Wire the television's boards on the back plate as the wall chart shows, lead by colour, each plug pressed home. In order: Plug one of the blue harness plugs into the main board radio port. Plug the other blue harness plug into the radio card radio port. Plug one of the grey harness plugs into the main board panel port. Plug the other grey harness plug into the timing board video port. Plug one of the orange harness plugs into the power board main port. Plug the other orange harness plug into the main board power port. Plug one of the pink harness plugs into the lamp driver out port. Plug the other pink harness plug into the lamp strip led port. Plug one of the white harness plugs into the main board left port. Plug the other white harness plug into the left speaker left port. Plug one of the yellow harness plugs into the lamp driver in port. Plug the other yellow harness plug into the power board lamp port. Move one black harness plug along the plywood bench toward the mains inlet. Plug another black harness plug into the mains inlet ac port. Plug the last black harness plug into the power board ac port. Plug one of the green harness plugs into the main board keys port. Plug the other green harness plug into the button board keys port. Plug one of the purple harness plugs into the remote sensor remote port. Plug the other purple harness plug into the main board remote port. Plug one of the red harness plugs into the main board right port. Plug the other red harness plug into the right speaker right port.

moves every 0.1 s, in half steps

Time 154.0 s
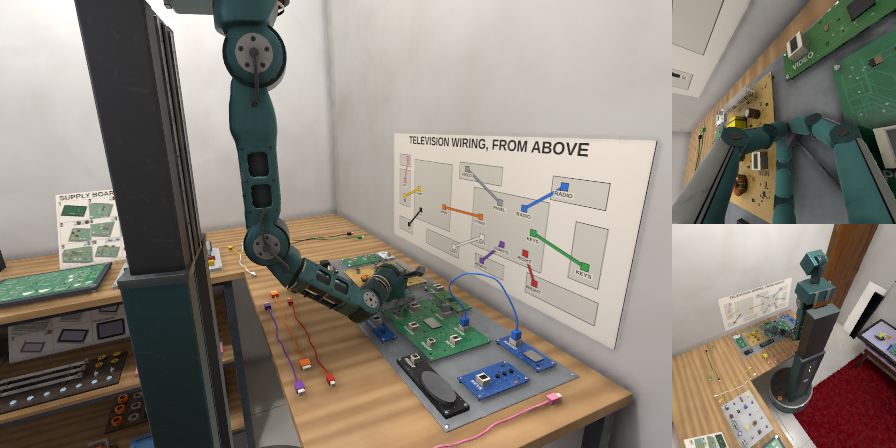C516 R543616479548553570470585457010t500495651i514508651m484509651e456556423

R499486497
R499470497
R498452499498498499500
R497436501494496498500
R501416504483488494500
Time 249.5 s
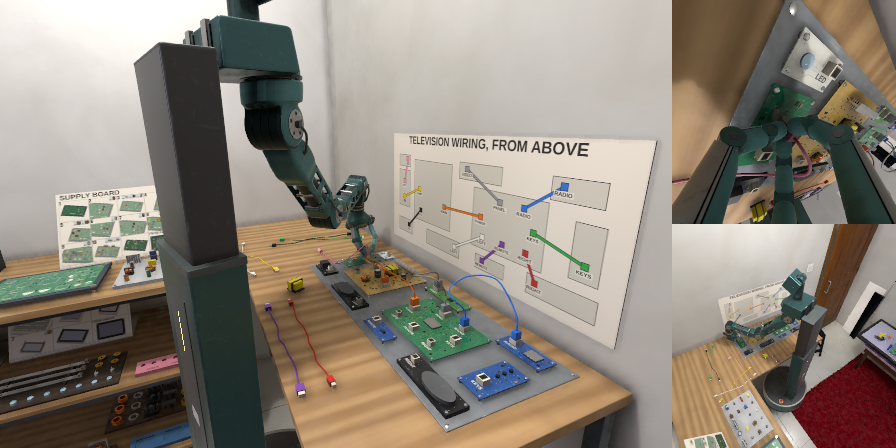C516 R523612549519586452531449420004t500494650i512507651m490506651e486563500

hold
hold
hold
hold
hold
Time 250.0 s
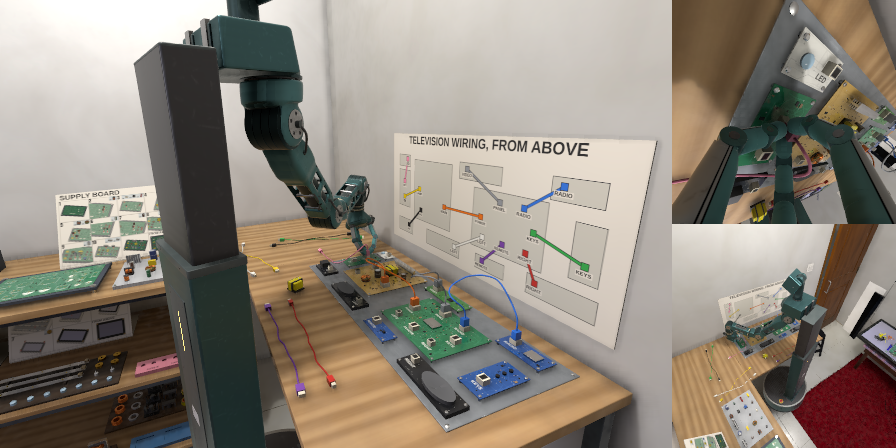C516 R523612549519586452531449420004t500494650i512507651m490506651e486563500

hold
hold
hold
hold
hold
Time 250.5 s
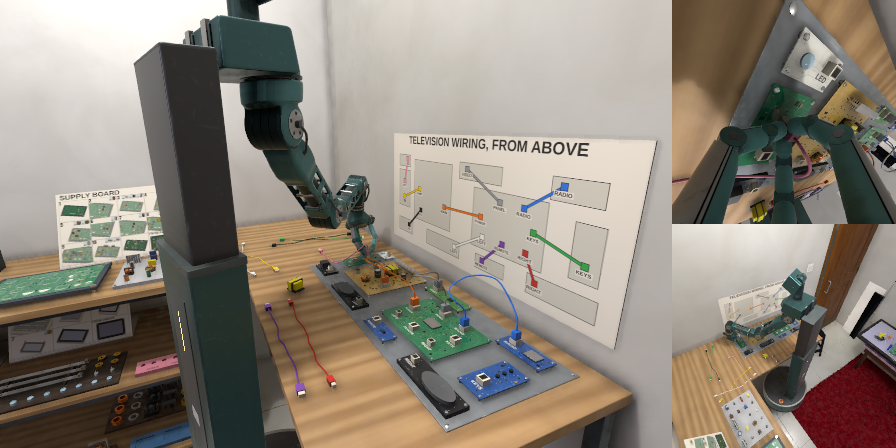C516 R523612549519586452531449420004t500494650i512507651m490506651e486563500

hold
hold
hold
hold
hold
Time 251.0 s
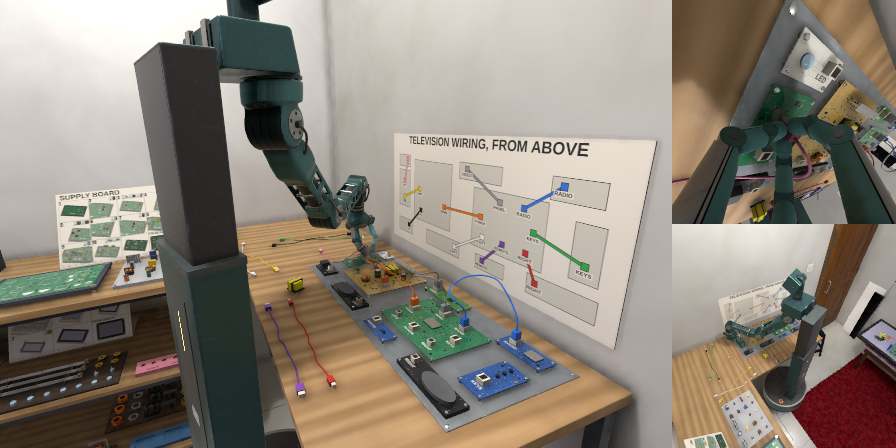C516 R523612549519586452531449420004t500494650i512507651m490506651e486563500

hold
hold
hold
R497512490498500499500t500502499i468481473m530483475
R496508492t500501500i484491491m515491491
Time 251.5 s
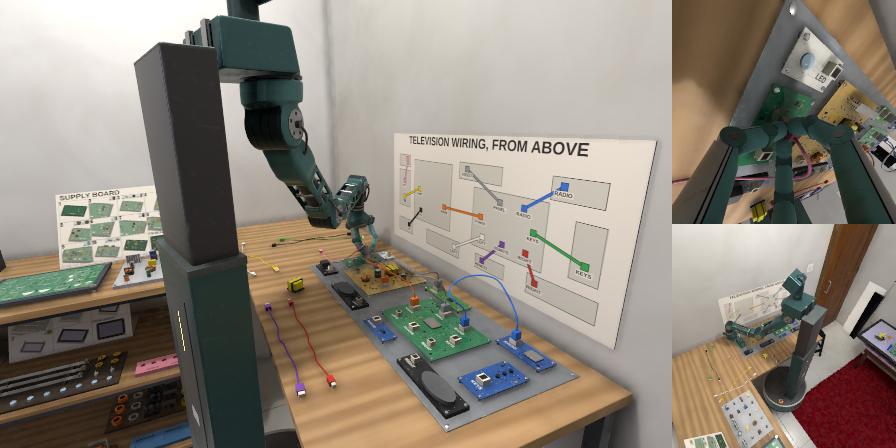C516 R523612549519586452530448420004t500495650i512507652m490506651e486563500

R495504496t500499500i499500500m500500501
R495500496500500500500t500498500i501500500m499500500
R496498494t500497500i501500500m499500500
R498494495t500497500i501500499m499501499
R496488499t500496500i502501499m497502499
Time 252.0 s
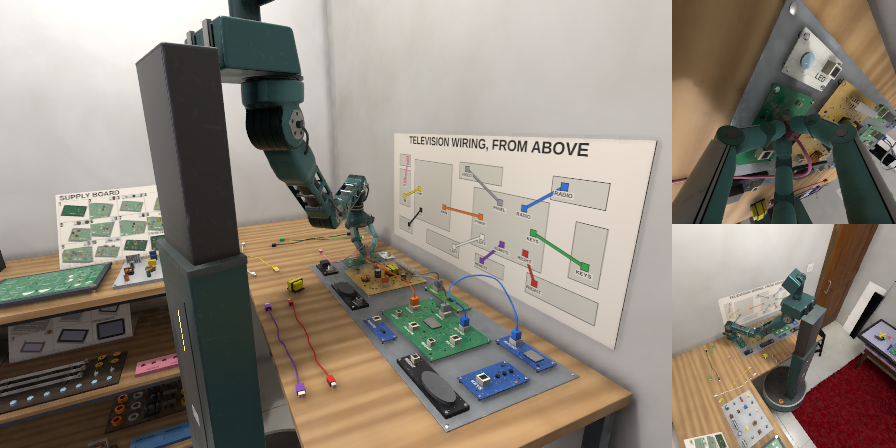C516 R523612550519585451530448420010t500492650i514508652m488507652e485563500

R494478504t500490501i505503499m494504500
R490466511t500490502i506503500m494504501
R489454517i503502501m497502501
R487440523501500498500i500500501m500500501
R485430529i498499500
